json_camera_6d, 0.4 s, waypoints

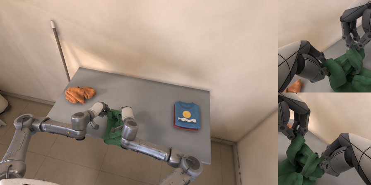R -95 149 1079, -14 31 94, -6 -95 31, 0, tips 18 49 132, 24 61 136, 7 61 136, -11 54 131. L -209 131 1091, 22 37 90, -38 89 -27, 0, tips 19 -52 131, 29 -58 136, 6 -56 134, -11 -53 131. Base. Camera 1104, 1 -62 -79
{"right": {"position": [-0.095, 0.149, 1.079], "rotation": [-0.989, 0.016, -0.149, -0.062, -0.949, 0.309], "gripper": 0.000, "thumb": [0.018, 0.049, 0.132], "index": [0.024, 0.061, 0.136], "middle": [0.007, 0.061, 0.136], "ring": [-0.011, 0.054, 0.131]}, "left": {"position": [-0.209, 0.131, 1.091], "rotation": [0.898, 0.285, -0.336, -0.381, 0.885, -0.266], "gripper": 0.000, "thumb": [0.019, -0.052, 0.131], "index": [0.029, -0.058, 0.136], "middle": [0.006, -0.056, 0.134], "ring": [-0.011, -0.053, 0.131]}, "base": [0.000, 0.000, 0.000]}

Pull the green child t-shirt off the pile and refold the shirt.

{"right": {"position": [-0.100, 0.207, 1.076], "rotation": [-0.988, 0.025, -0.149, -0.047, -0.988, 0.145], "gripper": 0.000, "thumb": [0.021, 0.076, 0.117], "index": [0.021, 0.039, 0.126], "middle": [0.006, 0.049, 0.130], "ring": [-0.011, 0.054, 0.131]}, "left": {"position": [-0.213, 0.189, 1.088], "rotation": [0.884, 0.318, -0.341, -0.370, 0.924, -0.098], "gripper": 0.000, "thumb": [0.022, -0.078, 0.117], "index": [0.021, -0.038, 0.126], "middle": [0.006, -0.048, 0.130], "ring": [-0.011, -0.052, 0.131]}, "base": [0.000, 0.000, 0.000]}
